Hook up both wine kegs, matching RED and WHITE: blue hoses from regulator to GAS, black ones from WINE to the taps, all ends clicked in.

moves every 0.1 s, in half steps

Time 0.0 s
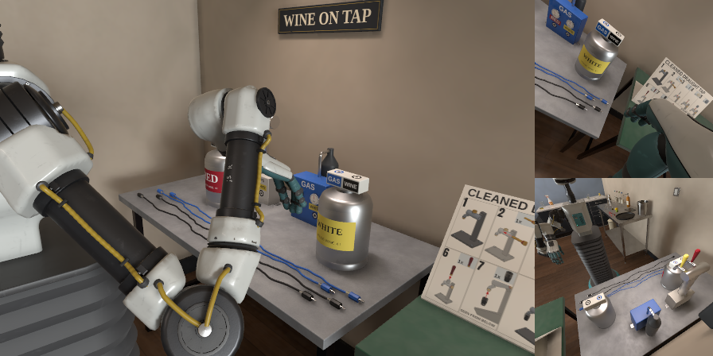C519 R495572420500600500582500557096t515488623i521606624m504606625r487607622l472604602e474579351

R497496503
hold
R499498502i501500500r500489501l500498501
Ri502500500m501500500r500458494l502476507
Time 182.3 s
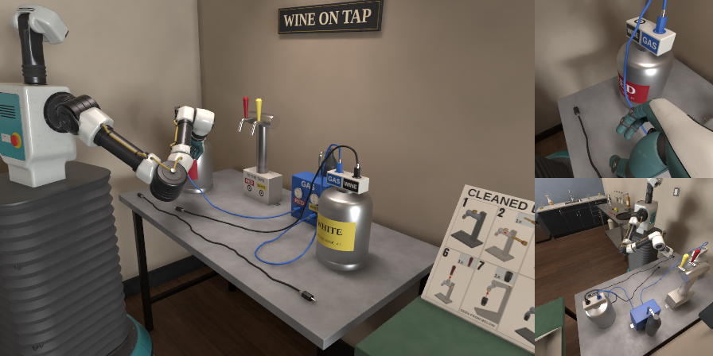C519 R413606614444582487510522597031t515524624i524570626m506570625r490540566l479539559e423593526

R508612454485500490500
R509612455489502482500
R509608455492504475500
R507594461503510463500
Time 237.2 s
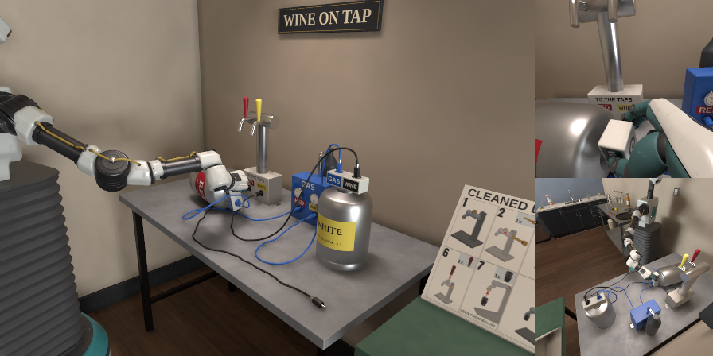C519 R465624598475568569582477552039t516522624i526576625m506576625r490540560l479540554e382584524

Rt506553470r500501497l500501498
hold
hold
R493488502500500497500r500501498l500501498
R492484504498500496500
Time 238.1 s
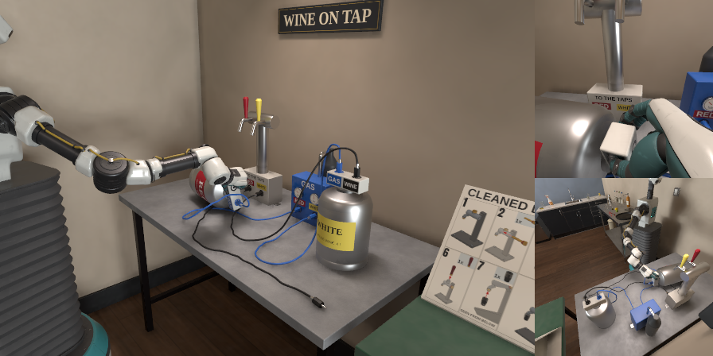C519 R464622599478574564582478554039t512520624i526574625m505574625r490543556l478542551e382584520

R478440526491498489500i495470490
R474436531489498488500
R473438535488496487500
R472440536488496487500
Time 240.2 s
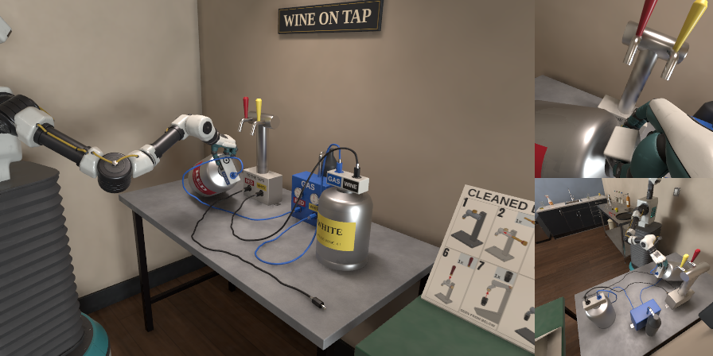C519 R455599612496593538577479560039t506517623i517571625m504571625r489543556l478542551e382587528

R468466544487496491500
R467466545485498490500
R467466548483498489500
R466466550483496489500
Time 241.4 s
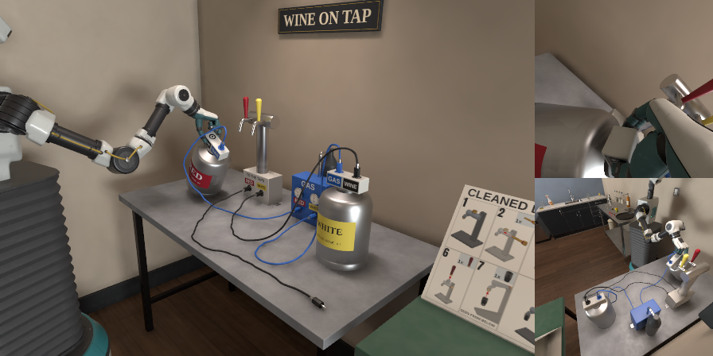C519 R440585637519598500572486568039t509517624i518571625m505571625r489543556l478542551e369592578

R466480547482500487500
R466480547482500487500
R467480545483500489500
R468480541483500489500
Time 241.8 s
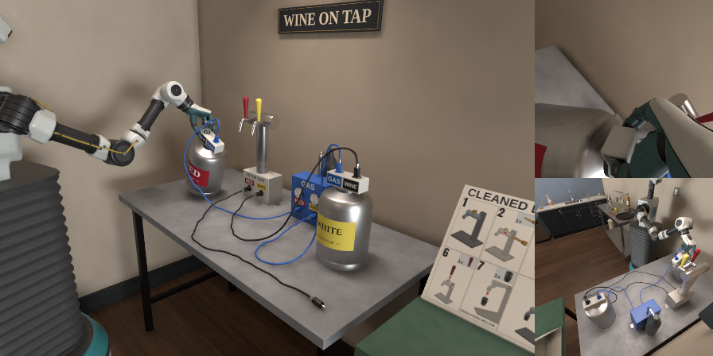C519 R434584647526596487571490570039t510517624i518571625m505571625r489543556l478542551e360589592

R473482535486500488500
R478480526491500489500
R483480517494500492500
R491480508497502495500
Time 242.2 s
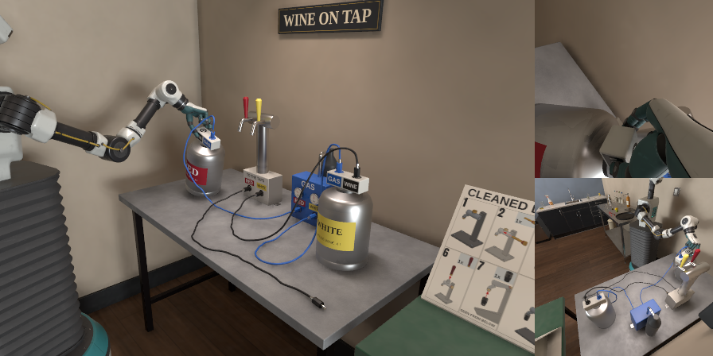C519 R430584653531593480570492571039t511517624i518571625m506571625r489543556l478542551e354587599

hold
hold
hold
R491482508497502495500
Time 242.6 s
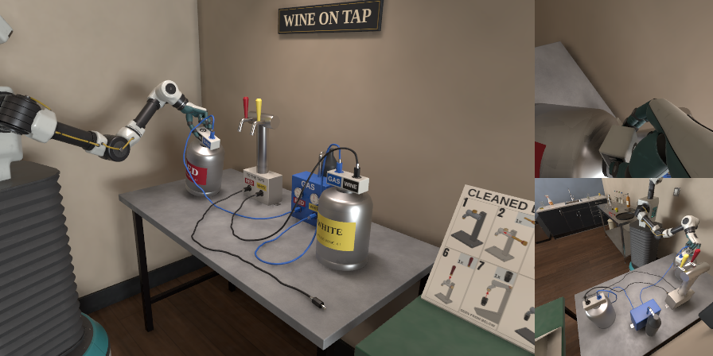C519 R430584653531593479570492571039t512517624i518571625m506570625r489543556l478542551e353587600

R484486525491502492500
R476490540485500490500
R475494545482502490500
R477496546482502490500
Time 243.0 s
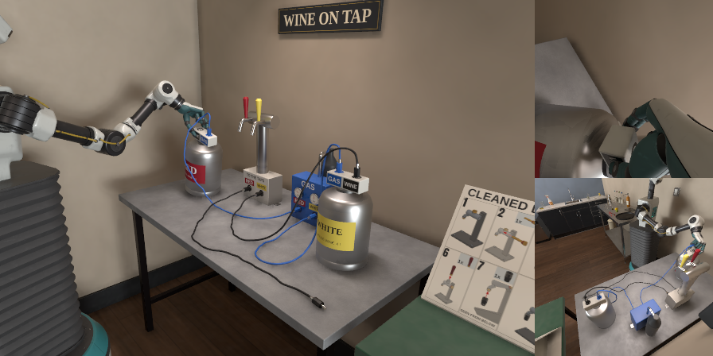C519 R425585662536588469569497572039t512517624i518571625m506570625r489543556l478542551e348583606

R478498542483502489500
R480500536483500489500
R481502531485500490500
R488500524488502492500
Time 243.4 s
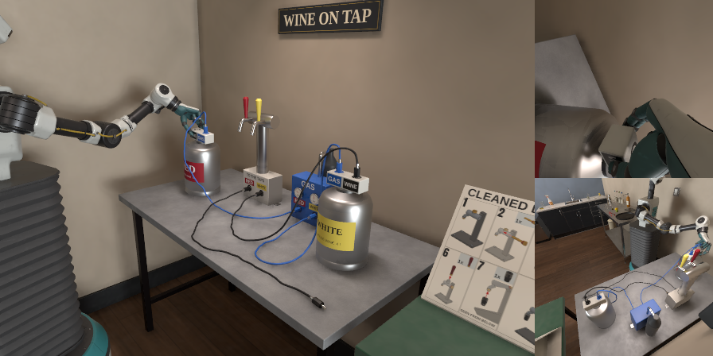C519 R421588671542581459569501573039t513517624i518571625m506571625r489543556l478542551e343577612

R490500518491502492500
R494498510492502494500
R493498505494502495500
R500494497
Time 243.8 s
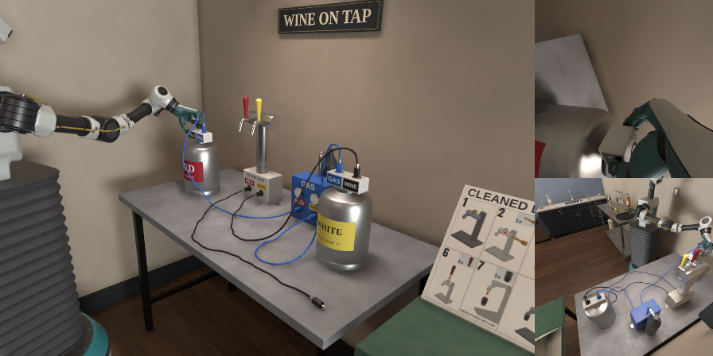C519 R419589675544578455569503573039t514517624i518572625m506571625r489543556l478542551e341572614

hold
R503492487
hold
R502492488
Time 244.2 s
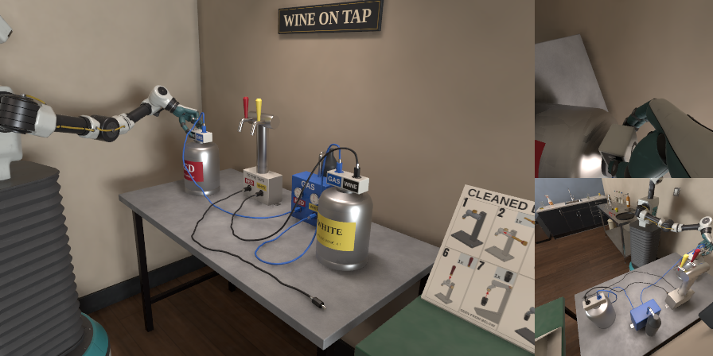C519 R419589675545577455569503573039t514517624i518572625m506571625r489543556l478542551e341571614

R498492496500502500500
R496498502500500500500t509561468
R496496502t507551479i503475492m500479491r500499502l500499501
Rt503519497i503494499m500498499r500498506l501498506
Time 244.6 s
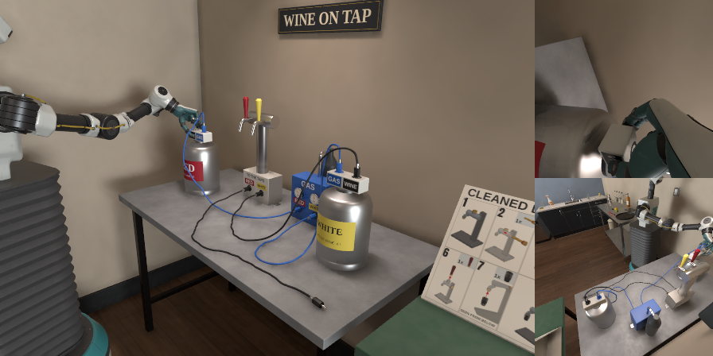C519 R419589677545577455568503573039t515518624i521573625m507572625r490543557l478541551e341569615

Rt501494500i502511500m500513500r500499506l501498505
Rt499489500i502513500m499514500r500498508l501499507
Rt498487500i502512500m500513500
Rt498491500i502506500m500505500l500499502
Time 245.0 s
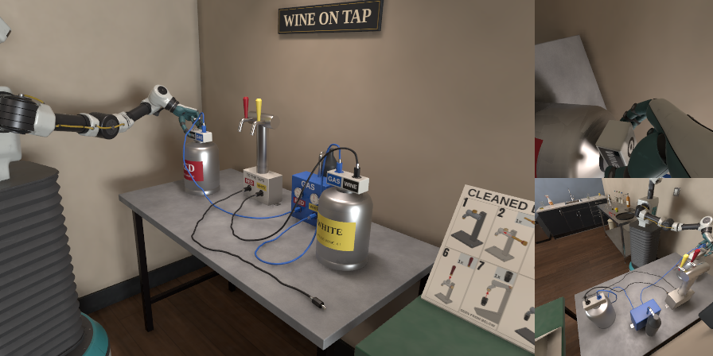C519 R419589676545577455569503573064t515508624i524586626m506587625r490540565l479539559e341569615

Rt499495500i500501500l500500501
R496496499t499498500i500498500m500499500
R490486505t500501500m500499500
R483474514t500503500i500499500
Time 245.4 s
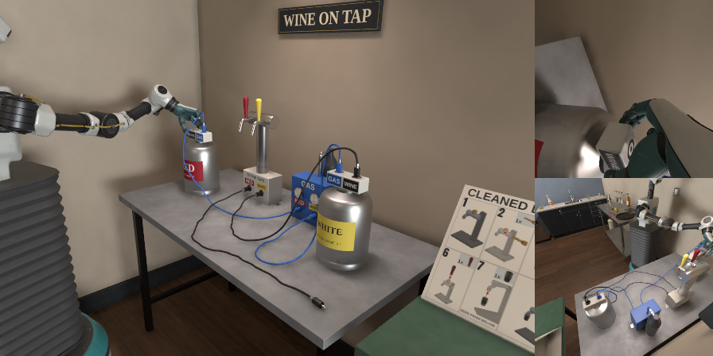C519 R418588677544577455569503573064t515506624i524585626m506586625r490540566l478539560e341568615

R478466520
R476466519t500502500
R479466519
R481470516
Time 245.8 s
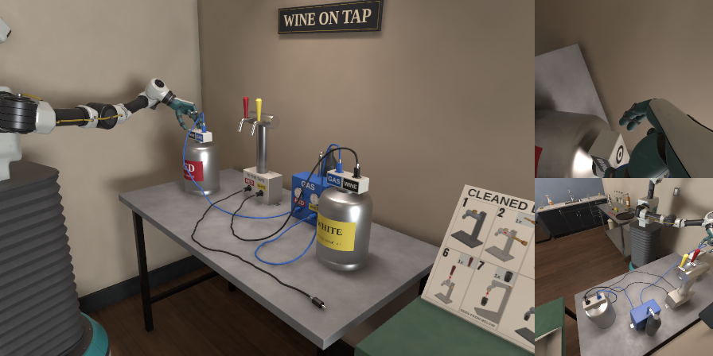C519 R414581682544577455569503573062t515509624i524585626m506586625r490540566l478539560e339560618

R487480510
hold
hold
R497496497
R498496496
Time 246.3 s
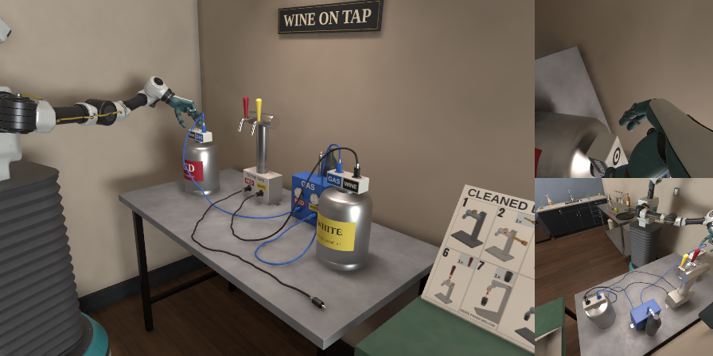C519 R413580683544577455569503573062t515509624i524585626m506586625r490540566l478539560e339557619

R498496493 B500500501
R499496489500502500500 B501500503
R503496484 B502499505
R507496480500504500500 B503499508
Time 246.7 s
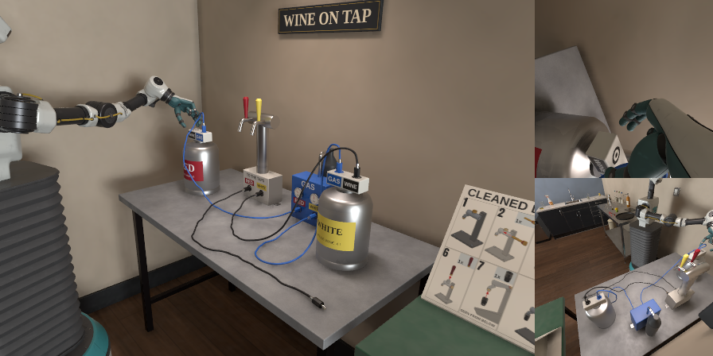C519 R413580682544577455569503573062t515509624i524585626m506586625r490540566l478539560e339559619

R508498472500504500500 B504498510
R509496468500504500500 B505498511
R510496464500506500500 B505498513
R514494459500508500500 B506498515
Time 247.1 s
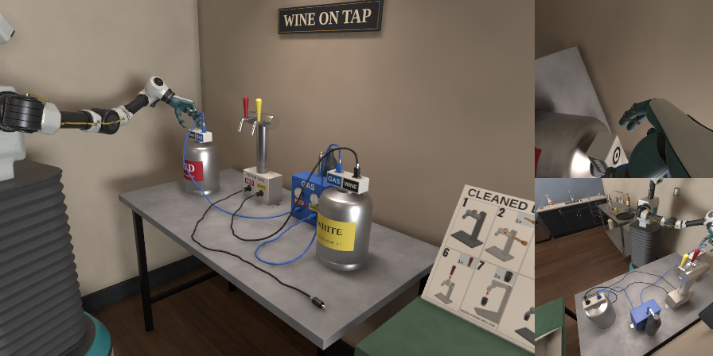C519 R413580683544578455569503572062t515509624i524585626m506586625r490540566l478539560e340566621

R515496455498508499500 B506498517
R517496452498508499500 B507498519
R518496447500508500500 B508497520
R519494443500508500500 B509497521
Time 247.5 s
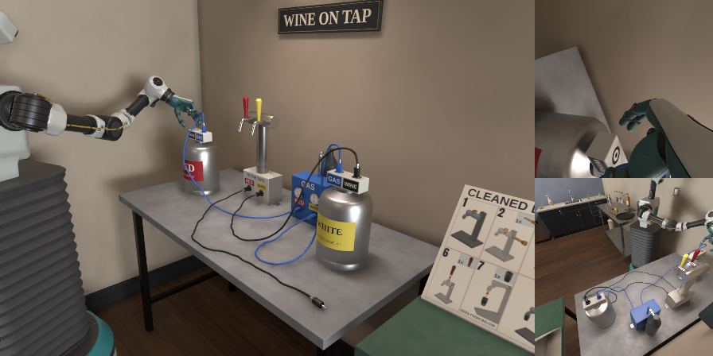C519 R413580683544578455569503573062t515509624i524585626m506586625r490540566l478539560e341573624

R522498440500510500500 B508497522
R522498440498510499500 B508497523
R519494437498510499500 B509496524
R522496437500510500500 B510497524
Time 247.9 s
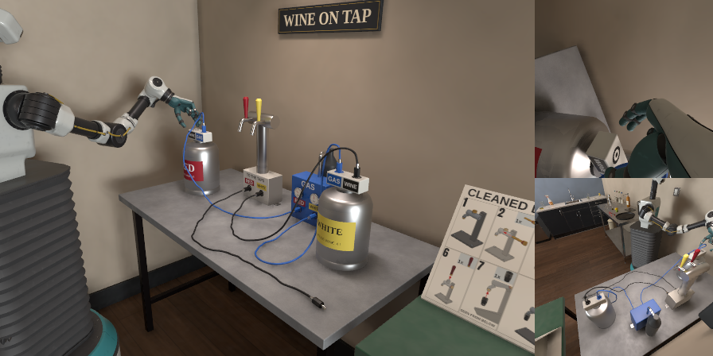C519 R413580683545577455569503573062t515509624i524585626m506586625r490540566l478539560e343580627

R523498438500510500500 B509497524
R522496437498510499500 B509497523
R520494436500510500500 B509496523
R523494436500510500500 B509496523
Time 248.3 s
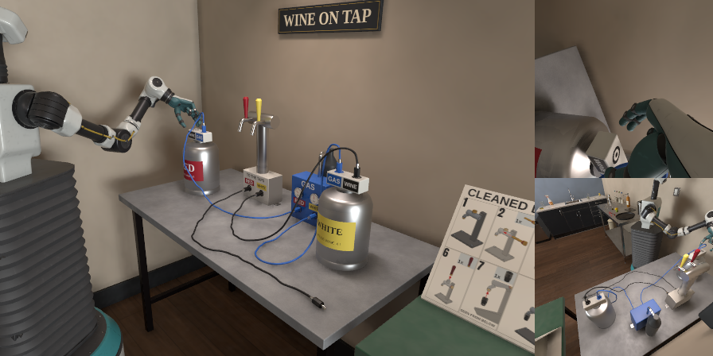C519 R413580682544578455569503573062t515509624i524585626m506586625r490540566l478539560e346587631

R521498442499510502500 B509497523
R519496443498510499500 B509497522
R518496447498508499500 B508497521
R518494447500508500500 B507497520
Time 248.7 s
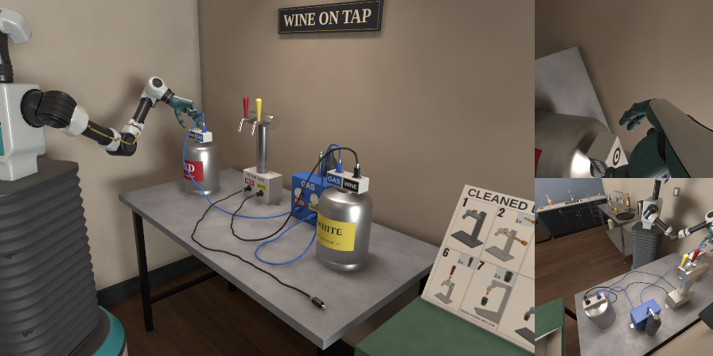C519 R413580683545577455568503573062t515509624i524585626m506586625r490540566l478539560e350591634

R517494449500508500500 B507498519
R515496455500508500500 B507498517
R512498461500506500500 B506498515
R513496466500506500500 B505498513
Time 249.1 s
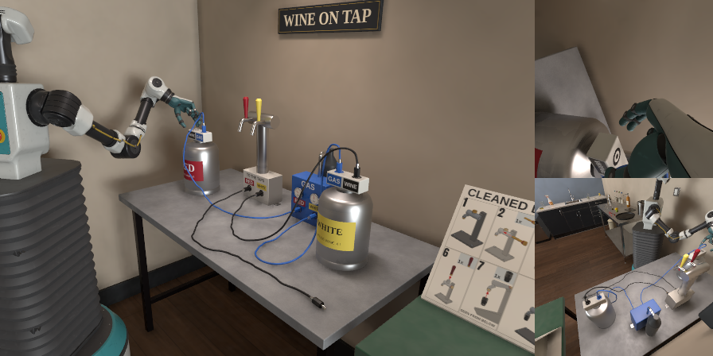C519 R413580683545577455568503573062t515509624i524585626m506586625r490540566l478539560e353595636

R510496469 B504498511
R506496474500504500500 B504499509
R505496478500504500500 B503499507
R502496486 B502499505
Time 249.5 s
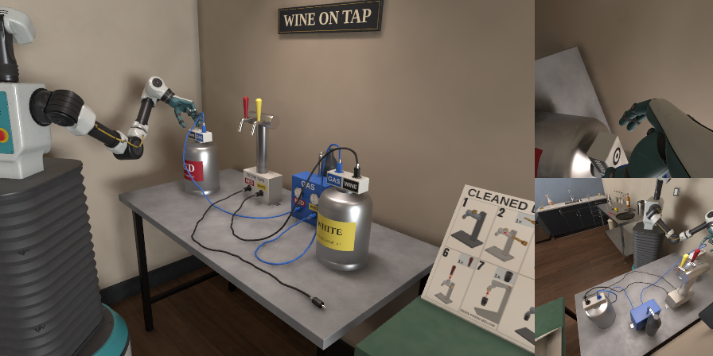C519 R413580683544578455569503573062t515509624i524585626m506586625r490540566l478539560e355596637

R501496493 B501499503
hold
hold
R497496497
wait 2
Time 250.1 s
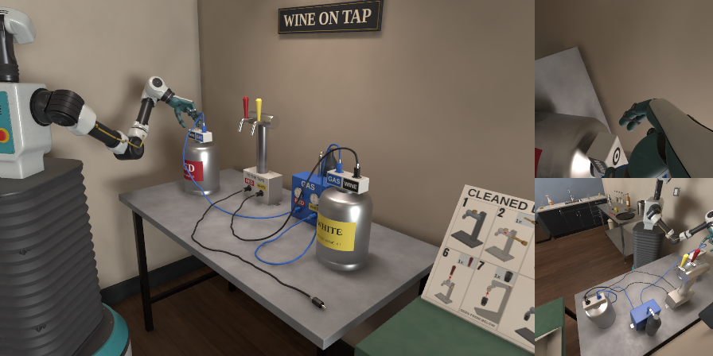C519 R413580683544578455568503573062t515509624i524585626m506586625r490540566l478539560e356597637

R484510515i500499500m500499500
R470528535t500506500i500498500m500497500
R463550547497502497500t500501500i500501500m500499500
R463568547495504493500i500500499
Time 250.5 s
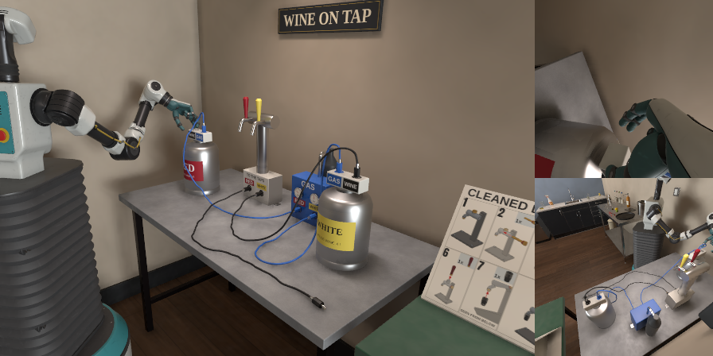C519 R409586689544577454569503572058t515512624i524584626m506584625r490540566l478539560e350598638

R474586533492508491500i500500499
R487596518489510485500i500499500
R494604508487512484500t500499500
R495606506486512486500
